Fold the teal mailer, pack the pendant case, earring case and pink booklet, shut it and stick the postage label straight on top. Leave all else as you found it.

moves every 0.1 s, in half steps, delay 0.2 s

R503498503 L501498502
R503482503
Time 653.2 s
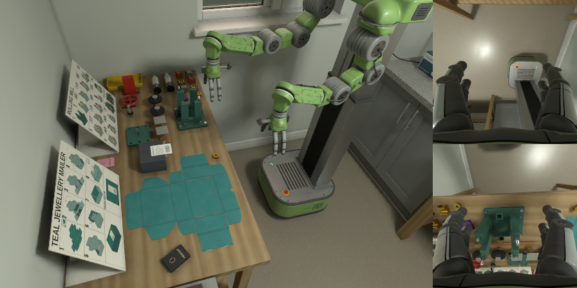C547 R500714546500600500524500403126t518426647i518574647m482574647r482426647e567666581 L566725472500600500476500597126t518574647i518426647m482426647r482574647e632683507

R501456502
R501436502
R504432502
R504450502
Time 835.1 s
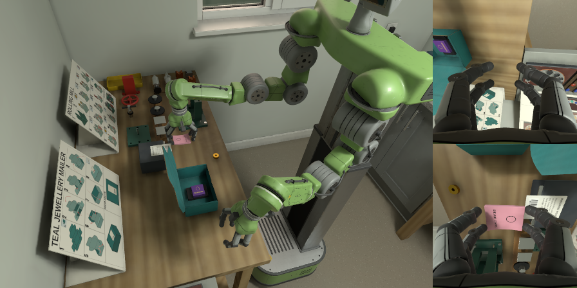C547 R467725472500600500404500473074t518452647i518543647m482541647r482457647e541671490 L514709354467594506522513403039t518527647i518473646m482472647r482527646e588688391

hold
hold
hold
hold
hold
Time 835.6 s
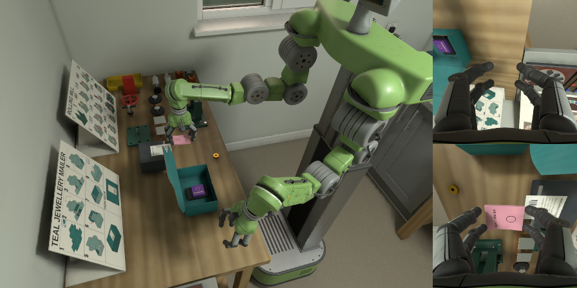C547 R467725472500600500404500473074t518452647i518543647m482541647r482457647e541671490 L514709354467594506522513403039t518527647i518473646m482472647r482527646e588688391

hold
hold
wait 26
R518500485500476500500
R537502469500450500500
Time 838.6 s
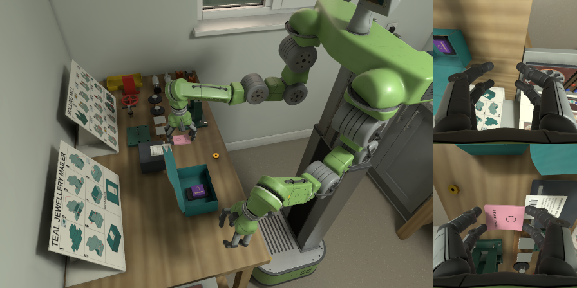C547 R467725472500600500404500473074t518452647i518543647m482541647r482457647e541671490 L514709354467594506522513403039t518527647i518473646m482472647r482527646e588688391

R546502462500440500500
R548500460500438500500
R544500459500438500500
R540502457500440500500
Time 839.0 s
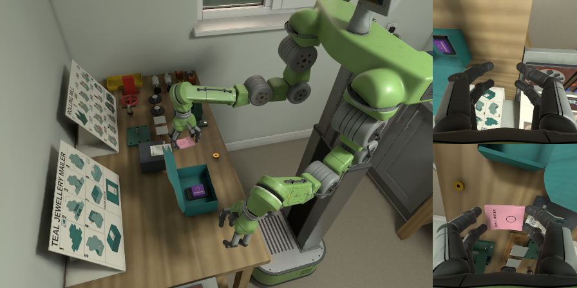C547 R472726467500600500415500447074t518452647i518543647m482541647r482457647e546673489 L514709354467594506522513403039t518527647i518473646m482472647r482527646e588688391

R531504446500440497500
R525506436500440497500
R518504428499440498500
R517504426498440501500
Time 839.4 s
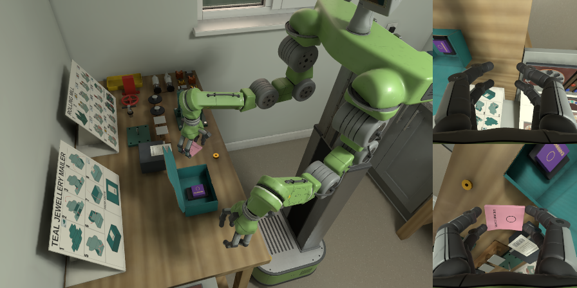C547 R480726457499600500446500416074t518452647i518543647m482541647r482457647e551675487 L514709354467594506522513403039t518527647i518473646m482472647r482527646e588688391

R517502426498440501500
R518504425500440500500
R518510418500448500500
R517520414499458498500
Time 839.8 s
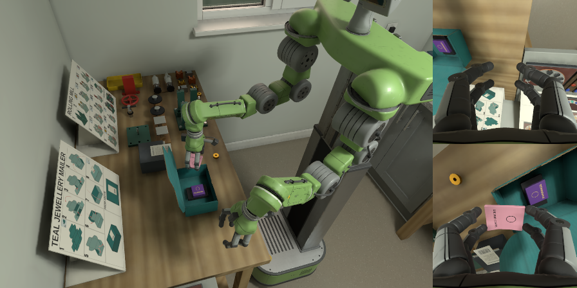C547 R484728439500600500493500400074t518452647i518543647m482541647r482457647e548677479 L514709354467594505522513403039t518527647i518473646m482472647r482527646e588688391

R514536429497470500500
R509552451498480501500
R505558478
R502552496
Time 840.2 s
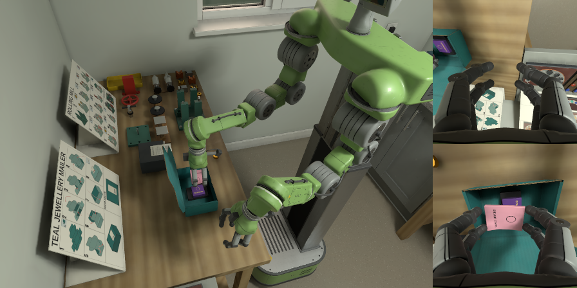C547 R487732424500600501520501402074t518452647i518543647m482541647r482457647e546678473 L514709354467594505522513403039t518527647i518473646m482472647r482527646e588689391

R501540504
R501526504
Rt500499500i500501500m500501500r500501500
Rt500497500i500506500m500506500r500495500
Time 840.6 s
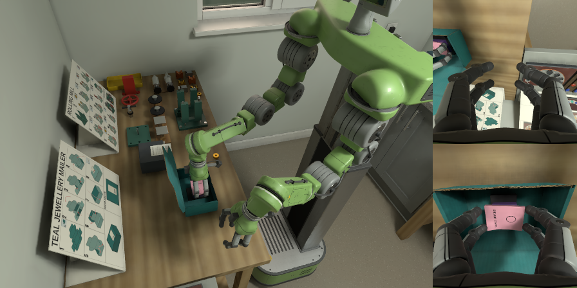C547 R487744421500600501524501403074t518452647i518543647m482541647r482457647e546683471 L514709354467594506522513403039t518527647i518473646m482472647r482527646e588688391

R503500503t500495500i500509500m500510500r500491500
Ri500508500m500509500r500491500
Rr500494500
Rr500498500
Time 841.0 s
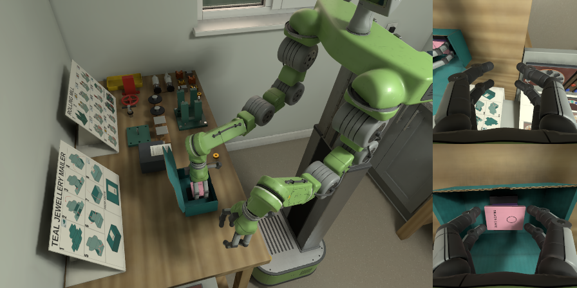C547 R487745421500600500524500403082t518450647i518547647m482547647r482453647e546684471 L514709354467594506522513403039t518527647i518473646m482472647r482527646e588688391

hold
hold
hold
R501474502 L480494514519480489500t500497500i500503500m500503500r500497500
R501448502e499490498 L459490529538462477500t500494500i500508500m500508500r500492500e447444471
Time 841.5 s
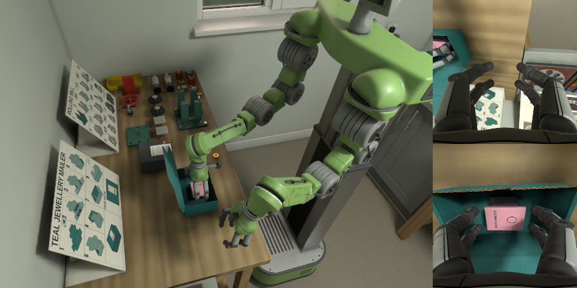C547 R487745421500600500524500403089t518447647i518552647m482552647r482448647e546684471 L514709354467594506522513403039t518527647i518473646m482472647r482527646e588688391

R501436502 L448488535545454470500i500506500m500510500r500490500
R499438506497496500500t500504500i500498500m500498500r500502500e497490497 L450490534545452470500t500494500i500505500m500505500r500495500e439438464
R496426524488476502500t500510500i500493500m500492500r500508500 L453488534547452472500t500495500i500505500m500505500r500496500
R493414545478456502500t500513500i500489500m500488500r500511500 L454488533547452472500t500493498i500509497m500508497r500492497
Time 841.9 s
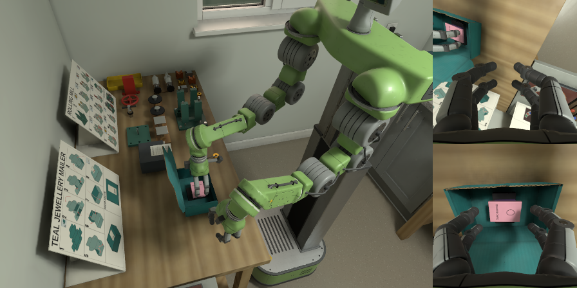C547 R487735421499600500524500403089t518447647i518552647m482552647r482448647e546682471 L506708360479595523549530418027t518522647i518479647m482480647r482520647e579679387

R492408559474446503500t500509500i500489500m500488500r500512500e502492527 L456488534547452472500t500498500i500502500m500502500r500498500e452458467
R490408560473444502500t500505500i500489500m500488500r500512500e494502521 L454488535545450473500t500496499i500505499m500505499r500495499e455476467
R487410560473442502500t500503500i500488500m500488500r500512500e486500517 L453490534547450472500t500501501i500498502m500498502r500503502e460492471
R482414557471442503500t500505500i500488500m500488500r500512500 L453492534547452472500m500498501r500502501e464506472
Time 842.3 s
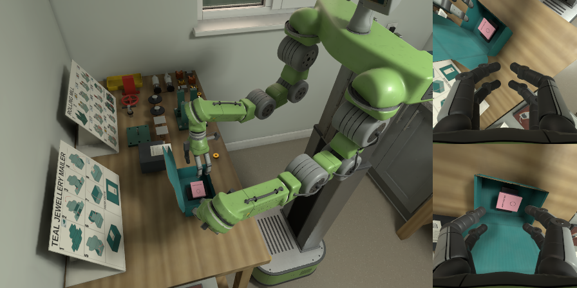C547 R485715431500598482556485419064t518460647i518540647m482539647r482461647e547681480 L494705368487585551583538458016t518516646i518484646m482485646r482515646e566666378

R464430553473442505500t500510500i500488500m500488500r500512500 L454494533547452472500e472516479
R446452550474442503500t500512500i500487500m500488500r500512500 L454492533548450473500i500499500e482524484
R426478548474444503500t500512500i500488500m500489500r500512500 L456494534548450473500e490534490
R410492546471444503500t500513500i500494500m500494500r500506500e414436522 L454494535547450472500e495534497
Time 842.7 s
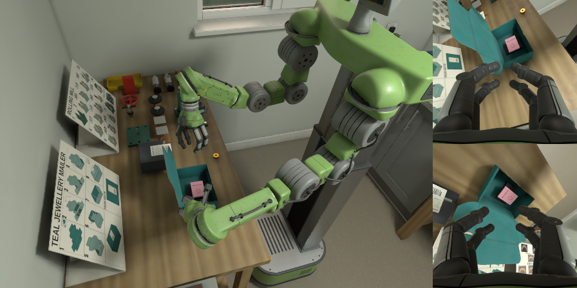C547 R480701440507594466582475448044t518468647i518528647m482527647r482473647e543677485 L485704375483569570596527496017t518517647i518483647m482483647r482517647e560666374

R405504542473444505500t500506500i500495500m500496500r500504500e403436521 L454494535547450472500
R411512540472446507500t500505500e397454520 L457492536546450475500
R432544533471446506500t500503499i500493498m500493498r500507498 L460498536548450473500
R453560521472450507500t500502500i500499500m500499500r500501500 L460492533544454474500e517518520
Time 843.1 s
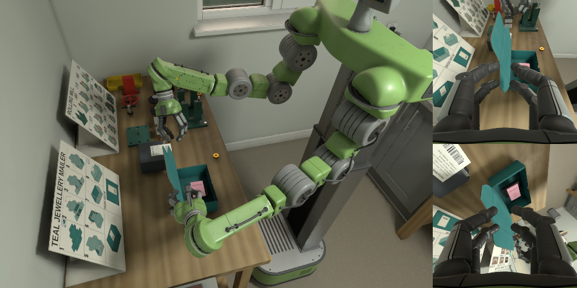C547 R462700448523586454595470492022t518480647i518519647m482518647r482481647e525665489 L475702382468549582594501535018t518517647i518483647m482483647r482517647e559672374

R478548511482468507500e460518505 L477494522528470484500e511508514
Re484506500 Le504506505
Ri500501500r500499500
hold
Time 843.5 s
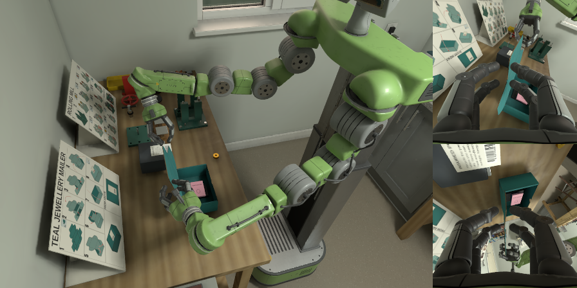C547 R453709453535579449593474525018t518483647i518517647m482516647r482483647e508664492 L467700388453534582580476556018t518517647i518483647m482483647r482517647e563677378

hold
L500500500500500500500
hold
R503500500
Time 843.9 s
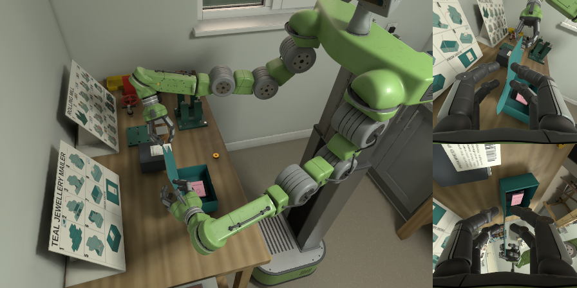C547 R453709452534579449594475524018t518483647i518517647m482517647r482483647e509664492 L468700387453533582580476556018t518517647i518483647m482483647r482517647e563677378

hold
hold
hold
R503500500
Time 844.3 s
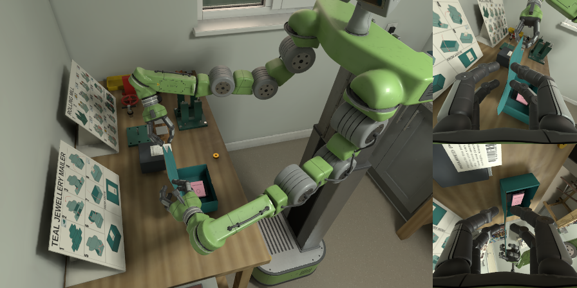C547 R453710452534579449594475524018t518483647i518517647m482517647r482483647e509664492 L467700388453533582580476556018t518517647i518483647m482483647r482517647e563677378

R503502500 L501500504
R504506499502500499500 L498500510502500499500
R509516492 L497500521
R516528482 L494498531
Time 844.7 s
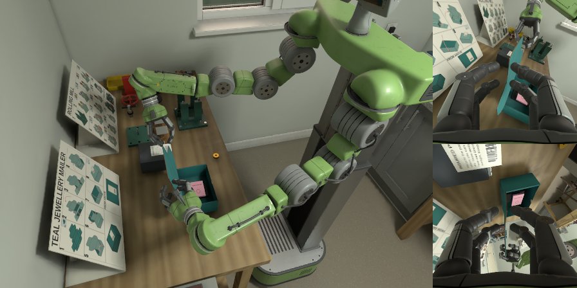C547 R453710452534579450594474524018t518483647i518517647m482517647r482483647e509665492 L467701388453533582580476556018t518517647i518483647m482483647r482517647e563677378

R522538477 L493498539
R522540477 L492498540
R517530480t500506500i500495500m500495500r500505500 L496500532t500495500i500505500m500505500r500495500
R511514491 L500498516
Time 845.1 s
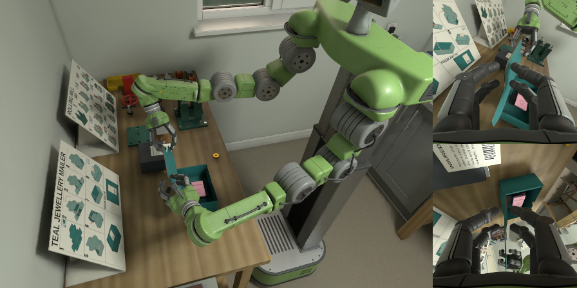C547 R456718447535579450594474524018t518483647i518517647m482517647r482483647e511671490 L465701395453533582580475555018t518517647i518483647m482483647r482517647e563678381

Rt500506500i500495500m500494500r500505500 Lt500495500i500505500m500505500r500495500
Rt500506500i500495500m500494500r500505500 Lt500495500i500505500m500506500r500495500
Rt500506500i500495500m500494500r500505500 Lt500495500i500505500m500506500r500495500
Rt500506500i500495500m500494500r500505500 Lt500495500i500505500m500506500r500495500
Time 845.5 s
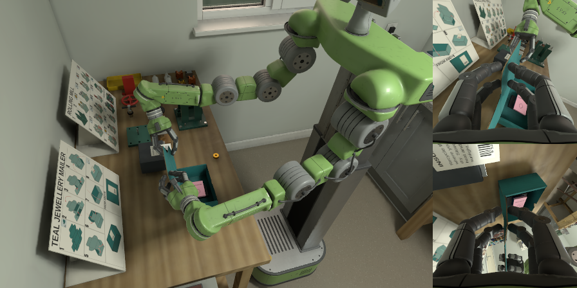C547 R457720446535579450594474524007t518489647i518512647m482512647r482488647e512673489 L465701397453533582580476555008t518511647i518488647m482487647r482512647e563678382

Ri500494500m500495500r500505500 Lt500500499i500505500m500501500r500494500
Rt500502499i500496499m500497499r500503499 Lt500497499i500503499m500505498r500497499
Rt500506497i500491496m500492496r500507497 Lt500493497i500507496m500510495r500493496
Rt500509495i500487493m500487493r500512494 Lt500489496i500511494m500514493r500490494
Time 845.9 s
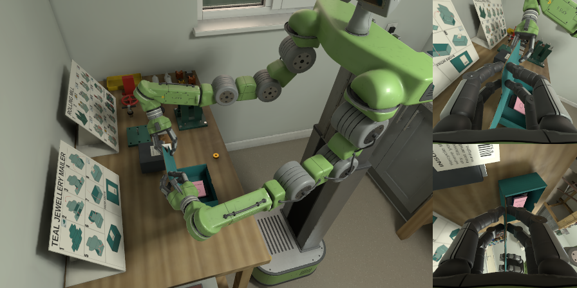C547 R457720446534579450594474524000t518494648i518509648m482507648r482492647e512673489 L465701397453533582580476555001t518509647i518492647m482490648r482507647e563678382

Rt500510495i500486493m500487493r500513493 L504498502498502507500t500490495i500512494m500515493r500489494
Ri500487493 L510498502495506522500m500514494
L517498504490512542500m500513494
L524500504486518561500
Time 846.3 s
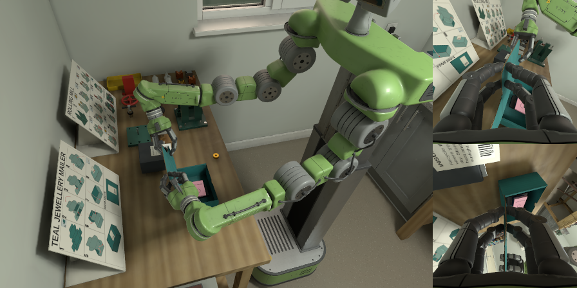C547 R457720446535579450594474524000t518495647i518508647m482506646r482493646e512673489 L465701398453532582581479555000t518507646i518493646m482492646r482506646e563679382

L528502505480522573500
L528508505475522580500
L528514505469524585500i500513494m500510496
L525518505465522586500
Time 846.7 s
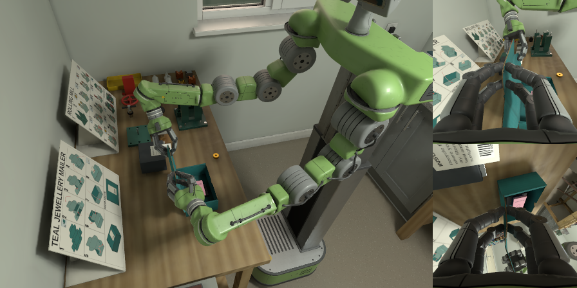C547 R457720446534579450594474524000t518495647i518508646m482506646r482493646e512673489 L470701399452519586586531541000t518506646i518492646m482494646r482507646e568686383

L522522505461520584500
L521524503460518583500
L518526503457514580500
L515526503457510577500t500493497r500487494
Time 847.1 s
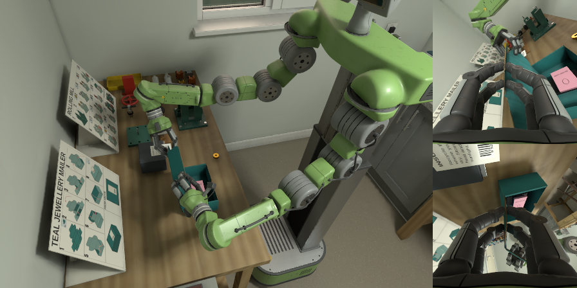C547 R457720446534579450594474524000t518495646i518508646m482506646r482493646e512673489 L474704400454514588559579518000t518506646i518493646m482494646r482507646e569692384

L511524501464506569500
L507522502475502557500
L503516500485500541500
L503508500491500523500
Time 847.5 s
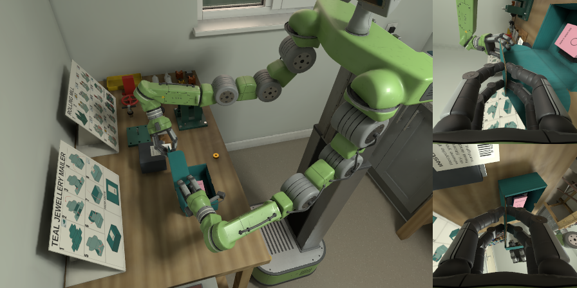C547 R457720446535579450594474524000t518495646i518508646m482506646r482493646e512673489 L476710401452513586506599489000t518507646i518493646m482494646r482507646e573699386

L502504499496500511500
hold
hold
hold
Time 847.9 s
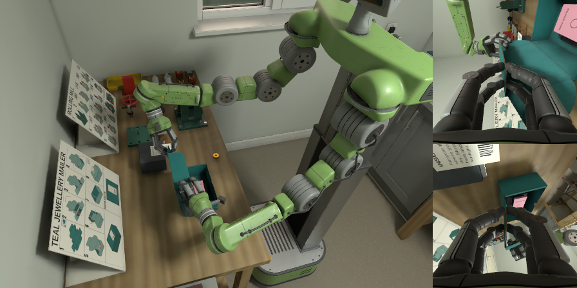C547 R457720446535579450594474524000t518495646i518508646m482506646r482493646e512673489 L476711400450511586495599485000t518507646i518493646m482494646r482507646e574700386

L504496499501500492500t500496498i500506497m500505498r500493497
L503492500504500483500t500499500i500501500m500501500r500499500
L502488499508500472500t500501500i500499500m500499500r500501500
L502486499512500464500t500502500i500499500m500498500r500502500
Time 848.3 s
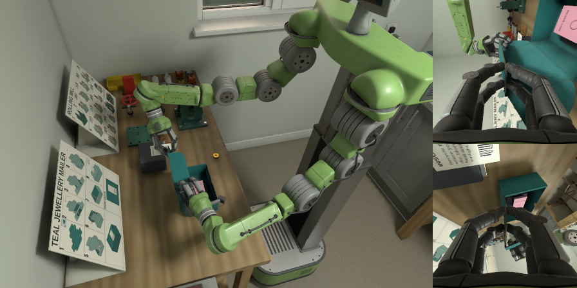C547 R457720446535579450594474524000t518495646i518508646m482506646r482493646e512673489 L476710400450512586499599486000t518507646i518493646m482493646r482507646e574700386

L502484496517500460500t500502499i500498499r500502499
L501486492519500463500t500503500i500498500m500498500r500503500
L505488478515498474500t500509500i500491500m500492500r500509500
L509492464505502488500t500511501i500487500m500488500r500511501
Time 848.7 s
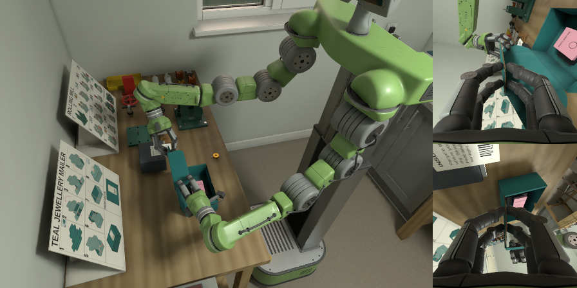C547 R457720446535579450594474524000t518495646i518508646m482506646r482493646e512673489 L476708399454515588527596497004t518510646i518489646m482491647r482510646e571696384

L516488456487520513500t500509500i500487499m500490500
R503498500 L516482453474538534500t500501500i500496499m500498500r500501500
L508482460467546545500i500503500
R503498500499500498500 L500488466464548548500i500506501
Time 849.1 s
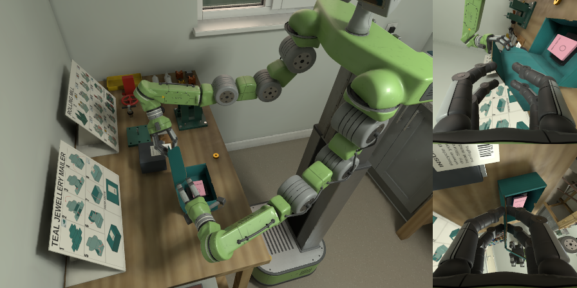C547 R457720446534579450594474524000t518495646i518508646m482506646r482493646e512673489 L478706392462517591525597492027t518520647i518477646m482481647r482519647e568693380

L495492475464548548500r500499500
R503498503 L492494481463548546500
L490496482463548546500e432420478
L490498482461548548500e440422484
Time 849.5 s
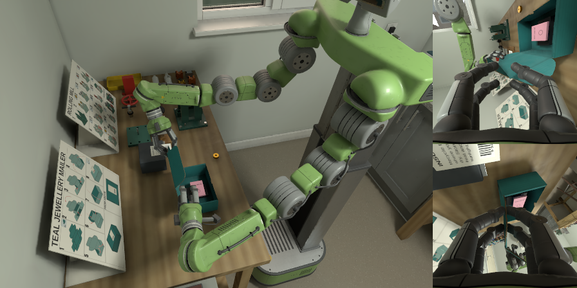C547 R457720446535579450594474524000t518495646i518508646m482506646r482493646e512673489 L478705385488533594479591465019t518517647i518482647m482483646r482517646e551678369

L492498484463548546500e451434494
L491498486463548546500e461448503
L490498485463546546500e472462510
L490502488464546548500e481486518
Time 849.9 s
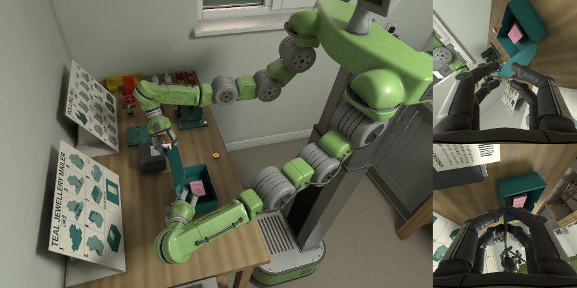C547 R457720446535579450594474524000t518495646i518508646m482506646r482493646e512673489 L476705381503552585442570459019t518517647i518483647m482483646r482517647e542666367

L485512497464548548500
L481520505466544544500e490526532
L488516507478528526500
L498504504490510510500
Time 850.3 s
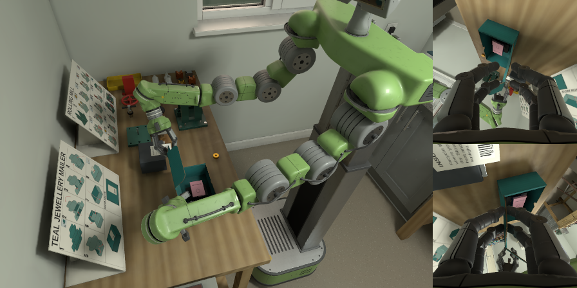C547 R457720446535579450594474524000t518495646i518508646m482506646r482493646e512673489 L473708378508574567411535471019t518517647i518483647m482483646r482517647e538663370

hold
hold
L504498502
hold
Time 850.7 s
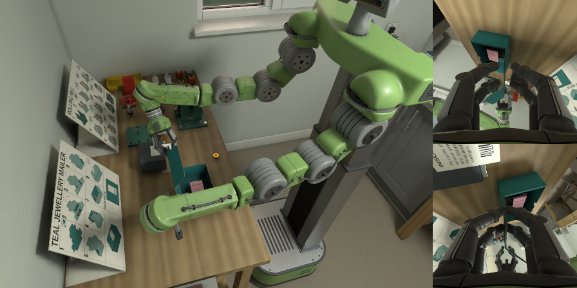C547 R457720446535579450594474524000t518495646i518508646m482506646r482493646e512673489 L471710379507579561406526476019t518517647i518483647m482483646r482517647e538665373

L504500505501500502500
L506506508
L507516515500500503500e506514508
L508528525e507518515
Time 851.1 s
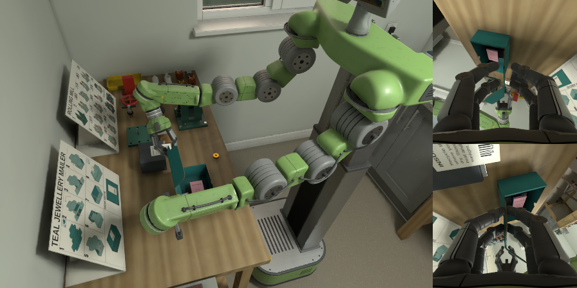C547 R457720446535579450594474524000t518495646i518508646m482506646r482493646e512673489 L471710379506579561406526476019t518517647i518483647m482483646r482517647e538665373

L508536532e506524516
L507540533e506528516
L506530526t500495500i500506500m500505500r500495500
L504514515
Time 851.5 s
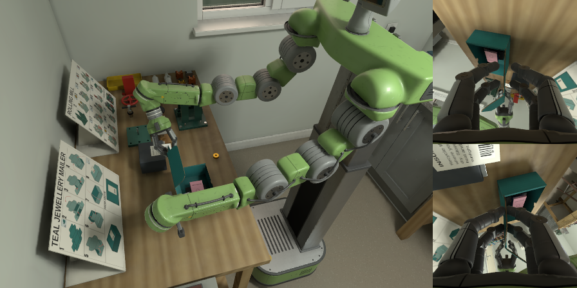C547 R457720446535579450594474524000t518495646i518508646m482506646r482493646e512672489 L472717384506579561406525476019t518517647i518483647m482483646r482517647e540669376

Lt500495500i500506500m500505500r500495500
Lt500495500i500506500m500505500r500495500
Lt500495500i500506500m500505500r500495500
Rr500511495 Lt500495500i500506500m500505500r500495500
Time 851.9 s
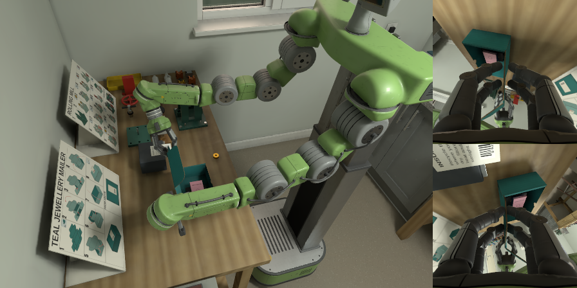C547 R457720446535579450594474524000t518495646i518508646m482506646r482493646e512672489 L472720387506579561406525476008t518512647i518488647m482488647r482512647e541673378

Lt500495500i500505499m500505500r500495500
Lt500499499m500502499r500498499
Lt500496498i500508496m500506497r500494497
Lt500493496i500513494m500511495r500490495
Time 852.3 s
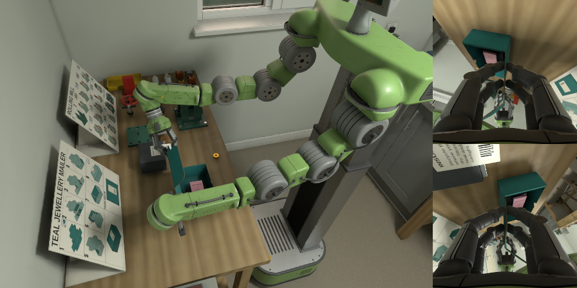C547 R457720446535579450594474524000t518495646i518508646m482506646r482493646e512672489 L472720386506579561406525476000t518508647i518493647m482492647r482508647e541673378

Lt500491496i500514493m500513494r500488494
Lm500512494
R506496501501504502500 L507496502499492498500t500491496
R510496502504514502500 L510496502496480498500m500511495
R515496503508528504500 L517494504492466499500
R521494503511542504500 L520494509489454499500
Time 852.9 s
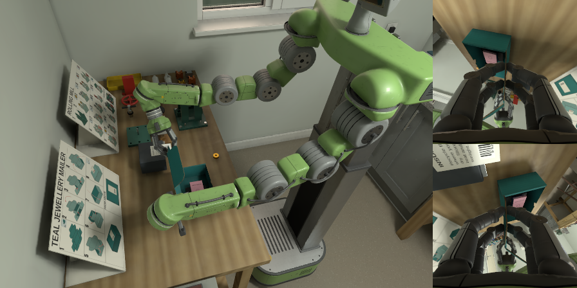C547 R457720446533580450594474521000t518495646i518508646m482506646r482493646e514674490 L472720387504580560407526472000t518507646i518494647m482493646r482507646e543675379

R525492502512554505500 L526492512487446497500
R528492500514560507500 L526492515486440499500
R529492497513564510500e580554499 L524492519484436500500e539526522
R529494494512564511500 L522494521484436503500
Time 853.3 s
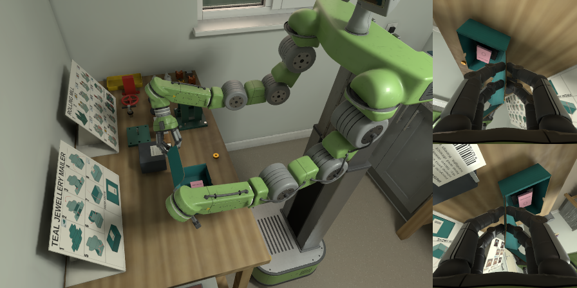C547 R460719446517584448597476493000t518495646i518508646m482506646r482493646e525681491 L475719388488584553420523445000t518507646i518494646m482493646r482507646e553682383

R529498491510566512500 L523498525485434507500
R531498487509566514500 L524500526485434510500
R533498486506564516500 L523500528486436511500
R534502488504562520500 L523502528487438516500
